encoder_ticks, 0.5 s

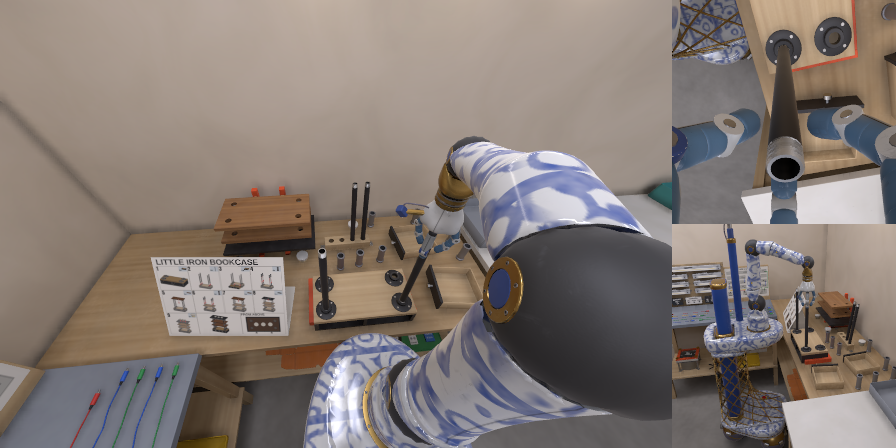R joints 14 -6 -9 115 -1 70 20, 354 -127 1156, 1 0 -100, 73 -68 0, 35, tips 0 -26 146, 22 13 146, -21 13 146. Torso joints 583. Base. Head -6 46. Camera 20 143 1609, 69 -7 -72, -10 -100 0
2211,1982,1951,3360,2040,2846,2281,35,0,-26,146,22,13,146,-21,13,146,583,0,0,2048,1983,2568

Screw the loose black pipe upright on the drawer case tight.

2169,1982,1913,3360,2036,2847,1609,35,0,-26,146,22,12,146,-22,13,146,583,0,0,2048,1982,2568
